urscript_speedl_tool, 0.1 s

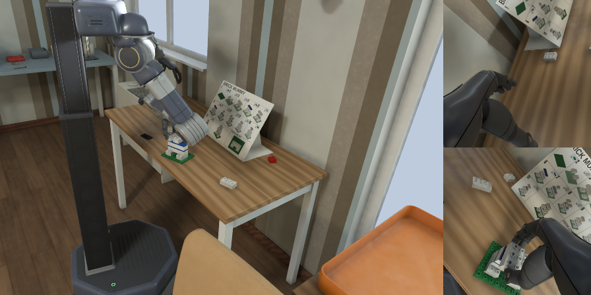R -196 658 1361, 1 100 2, 53 -2 85, 42, tips 15 18 124, 24 75 125, 6 75 125, -10 42 56, -22 42 51. L -279 563 1898, 0 100 0, -98 0 19, 96, tips 15 12 123, 21 -106 124, 4 -106 125, -13 -107 122, -28 -104 102. Base. Camera 765, 3 46 89, 100 -6 0

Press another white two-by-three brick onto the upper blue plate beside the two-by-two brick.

speedl(in_tool([0.001, -0.001, 0.018, 0.00, 0.00, 0.00]), a=5) # right
rq_move(182) # right
set_thumb([0.000, 0.000, 0.000]) # right
set_index([0.000, 0.000, 0.000]) # right
set_middle([0.000, 0.000, 0.000]) # right
set_ring([0.000, 0.000, 0.000]) # right
set_little([0.000, 0.000, 0.000]) # right
speedl(in_tool([0.000, 0.000, 0.000, 0.00, 0.00, 0.00]), a=5) # left
rq_move(0) # left
set_thumb([0.000, 0.000, 0.000]) # left
set_index([0.000, 0.000, 0.000]) # left
set_middle([0.000, 0.000, 0.000]) # left
set_ring([0.000, 0.000, 0.000]) # left
set_little([0.000, 0.000, 0.000]) # left
set_base([0.000, 0.000, 0.00])
